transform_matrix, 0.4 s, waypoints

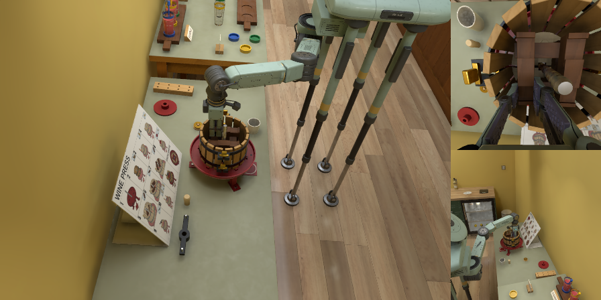R 618 498 181, -3 -6 -100, -1 100 -6, 25. Base. Camera 615 1498 1180, -3 -67 -74, -100 -3 6
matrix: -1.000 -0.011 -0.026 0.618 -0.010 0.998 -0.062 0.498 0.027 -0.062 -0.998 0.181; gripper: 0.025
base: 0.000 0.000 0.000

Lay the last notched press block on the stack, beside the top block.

matrix: -1.000 0.001 -0.025 0.618 0.002 0.998 -0.063 0.498 0.025 -0.063 -0.998 0.181; gripper: 0.035
base: 0.000 0.001 0.000
